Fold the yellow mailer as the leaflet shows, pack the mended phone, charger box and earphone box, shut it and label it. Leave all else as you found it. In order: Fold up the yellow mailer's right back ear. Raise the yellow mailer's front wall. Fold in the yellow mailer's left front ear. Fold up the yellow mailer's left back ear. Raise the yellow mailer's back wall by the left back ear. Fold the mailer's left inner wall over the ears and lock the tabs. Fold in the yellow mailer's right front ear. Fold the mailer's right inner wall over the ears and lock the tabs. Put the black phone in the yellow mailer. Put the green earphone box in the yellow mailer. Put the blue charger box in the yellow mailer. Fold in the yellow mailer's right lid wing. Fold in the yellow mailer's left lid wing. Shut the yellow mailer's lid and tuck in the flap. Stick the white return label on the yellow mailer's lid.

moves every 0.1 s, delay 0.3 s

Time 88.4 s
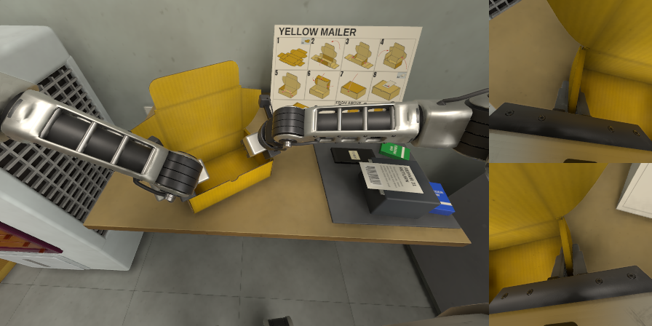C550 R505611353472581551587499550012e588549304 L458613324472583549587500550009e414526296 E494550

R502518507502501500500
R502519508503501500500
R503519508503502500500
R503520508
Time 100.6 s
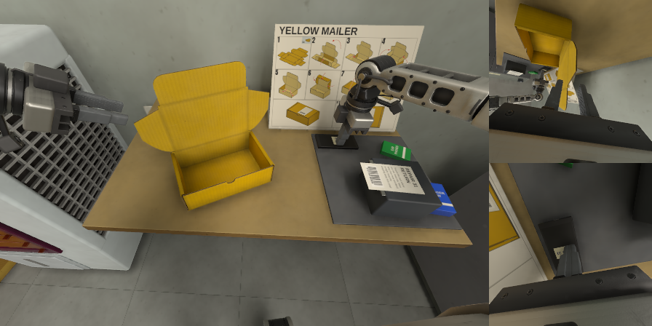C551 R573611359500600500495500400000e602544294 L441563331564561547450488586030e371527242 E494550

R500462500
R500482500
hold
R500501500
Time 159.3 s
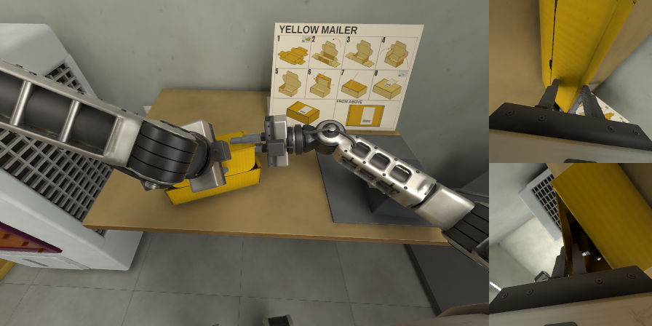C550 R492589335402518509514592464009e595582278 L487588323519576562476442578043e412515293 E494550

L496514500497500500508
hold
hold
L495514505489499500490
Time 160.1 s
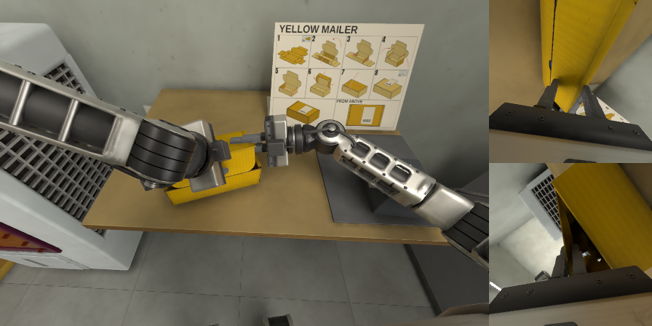C550 R492589335402518509514592464009e594582278 L487587323519578560475445580042e411514292 E494550

hold
hold
R500501500500500500505
R499503499502499495500
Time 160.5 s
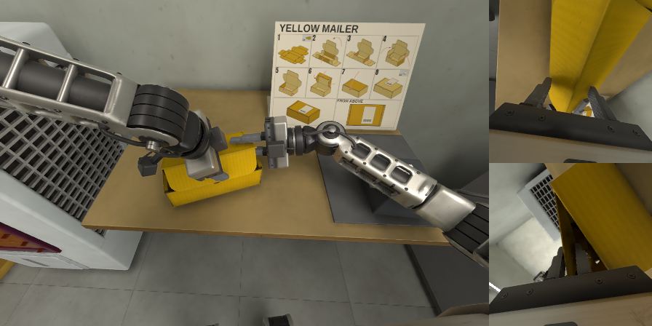C550 R492590334402518508514593465019e595582277 L486590322523588541473465590070e408513290 E494550

R500504499505497489508
R503502500506496485500
R509502500505494484500
R521499503504494484500
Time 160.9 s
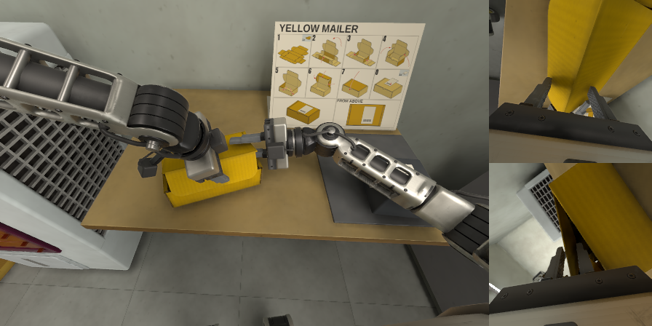C550 R492591334402520508517593466024e595581277 L486591322523589540473467590070e408513290 E494550

R531494507504494485500 L499501499499500500505
R536488510505494486500 L500504497496500499500
R536485511504494487500 L501506495493500498500
R523490507502497492500 L502510493491500498500
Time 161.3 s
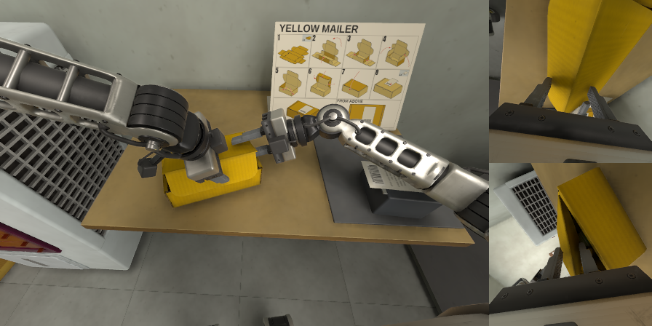C550 R496591334409542503540588476032e598573283 L486591322524589540473467590070e408513290 E494550

R507497502501499497500 L502512493491500498500
R500500500 L502513494491500497500
L501512495491499497500
L501510496490499497500
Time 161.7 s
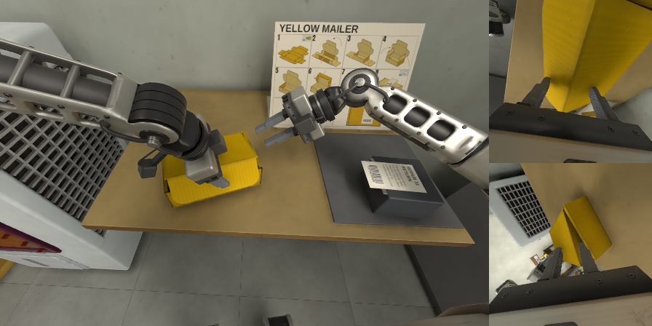C550 R510586338418557500556581484032e603564285 L487593320525591532473475593075e407515290 E494550

L501510496490500497500
L501511496
hold
hold
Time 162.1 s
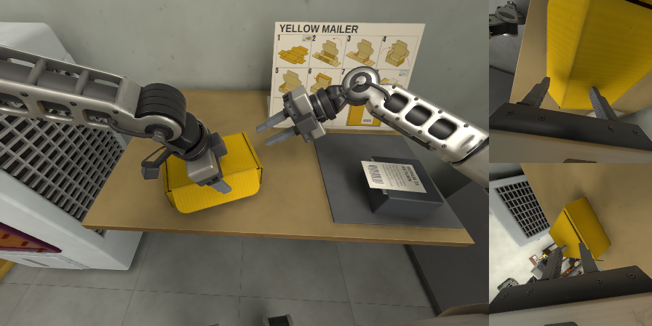C550 R510586338418558500557581485032e603563285 L487596318529593521471488595076e407518290 E494550

hold
hold
R500501502
hold
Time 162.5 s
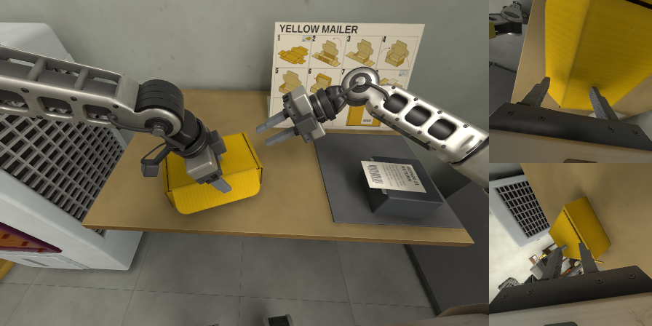C550 R510586338418558500557581485032e603564285 L487596319530593519471490595076e406519290 E494550

hold
R500501501
hold
L501510495
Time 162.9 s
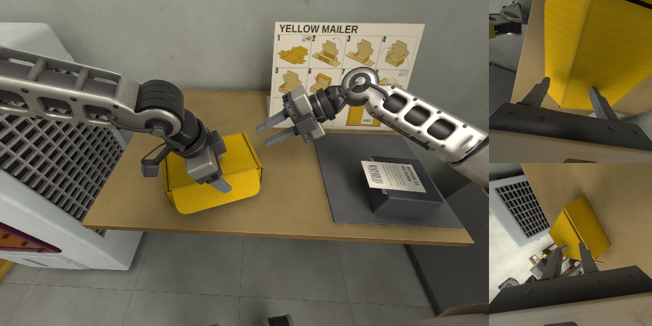C550 R510586338418558500557581485032e603564286 L487596319530593519471490595076e406518290 E494550

L502505492500500502500
L502498490506500503500
L501492494511500504500e505485500
L500486501513500504495
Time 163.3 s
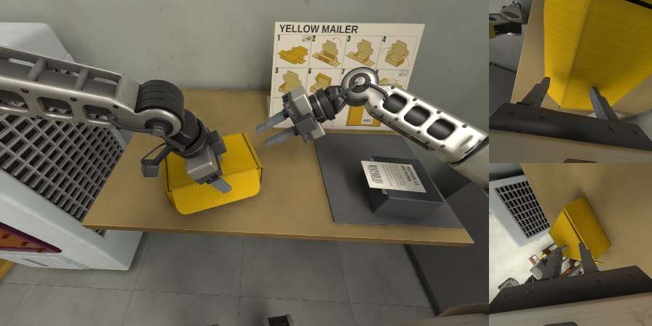C550 R510586338418558500557581485032e603564286 L487596319530593519471490595076e406518290 E494550

L499483506513500504500
L498480509513500504500
L497479511512500504500
L497480512511500503500
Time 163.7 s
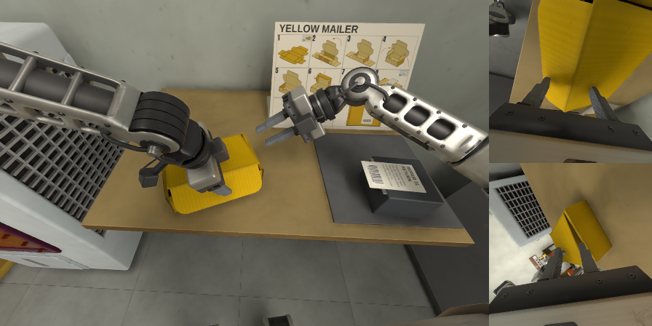C550 R510586338418557500557581484032e603564285 L488593316524591533472474592070e409513290 E494550

L497479512509500503500
L496476512506500502500e500485493
L497473509e497482490
L498474505
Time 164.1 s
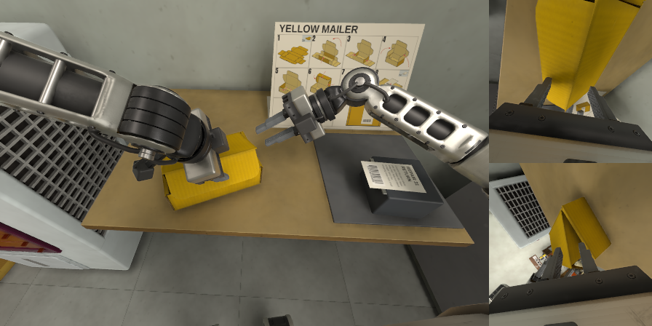C550 R510586338418557500557581484032e603564285 L486585320520585549474456586070e410509289 E494550

L500484502
hold
L500500500
hold
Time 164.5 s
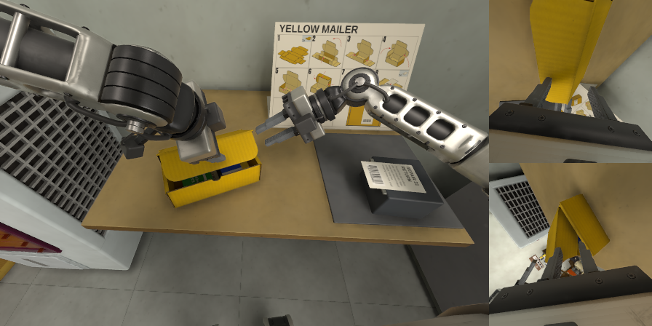C550 R510586338418557500557581484032e603564285 L485573324518582554474451583070e409502285 E494550

R500500500499500501538 L500500499500500499488
R500500501495502504500 L501496498501502495500
R500499502490505506500 L503492497502504490500
R500498503488506508500 L503490497502504487500
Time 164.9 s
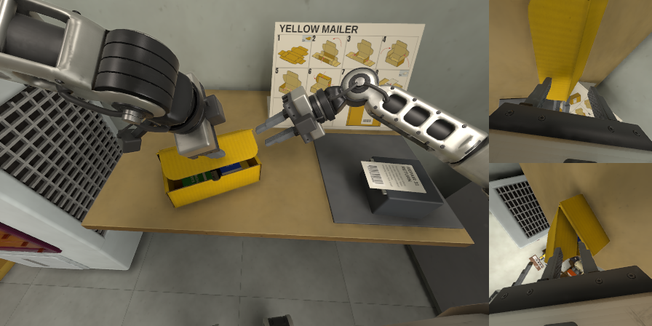C550 R510586338418557500557581484032e603564285 L485572324518582554474451583070e408501285 E494550

R500498503488505509500 L503490496502504486500
R500499503488505509500 L503491496502505487500
R500499503488506508500 L502491496502504488500
R500499503488506508500 L501494498501502492500
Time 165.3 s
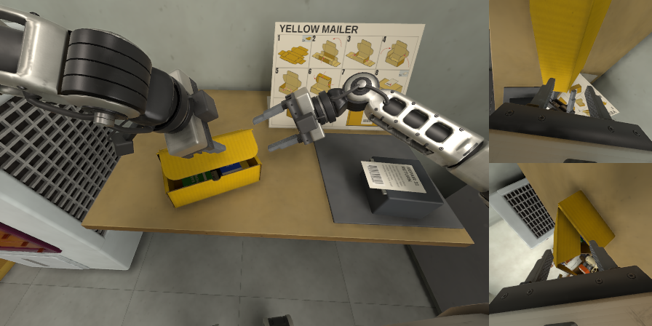C550 R510586339413549498547583469070e602566284 L486568323533577555471453584058e402504282 E494550

R501498503488505508500
R501498504488505509500
R498499503489505508500
R486500497493503505500e497504500 L500500500
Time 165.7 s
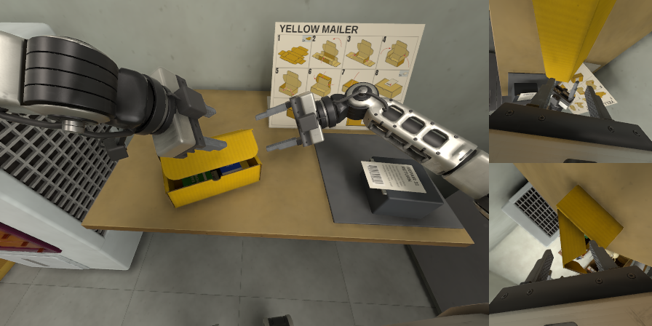C550 R510585341407537497533580450070e602569283 L487565322546570554468456584058e393509277 E494550

R474502492498501502490
R470503491
R472503492500500500480
R474501495
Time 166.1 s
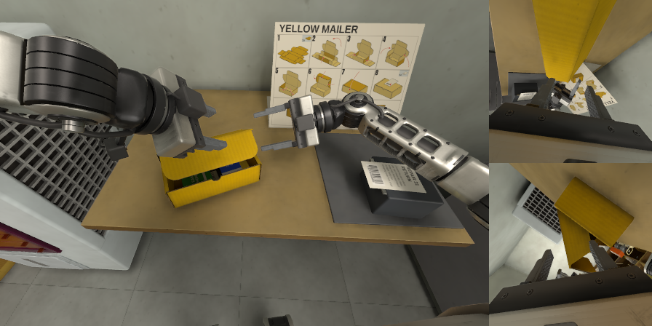C550 R506585340404527498523576439070e600571282 L487565322546570554468456584058e393509277 E494550

R476499497500500499478
R483498499
R490499500500500500500
hold
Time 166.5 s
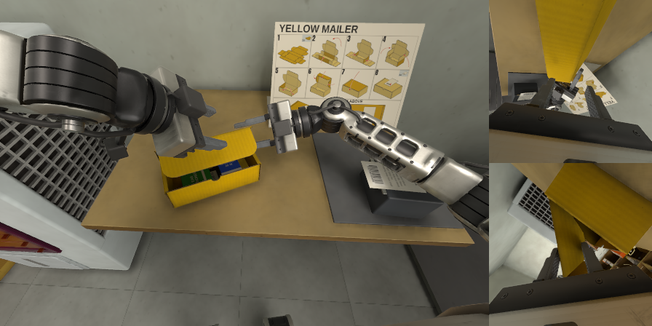C550 R494586338404527498522576439027e596573284 L487565322546570554468456584058e393509277 E494550

R499500501
R500500501500500500490
R500500501500500500490
R500501500500500500495
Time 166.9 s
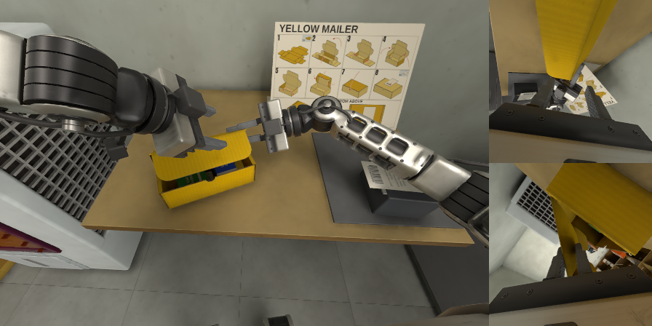C550 R490585338404528498523576439020e593574286 L487565322546570554468456584058e393509277 E494550

R500501500500500500495
hold
hold
hold
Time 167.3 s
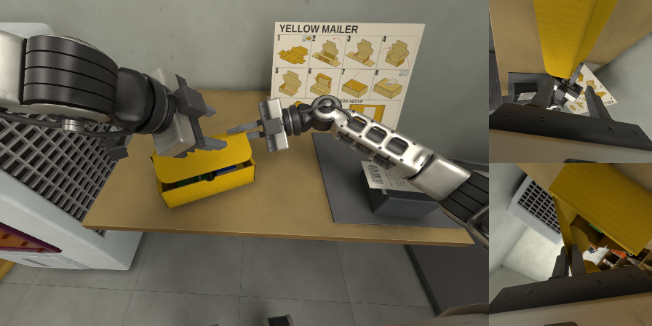C550 R490585338404527498523576440007e593574287 L487565322546570554468456584058e393509277 E494550

hold
L493517501500500501500e497507500
L486534501500500502500e493517500
L489536502499500503500
L495529504498499504500
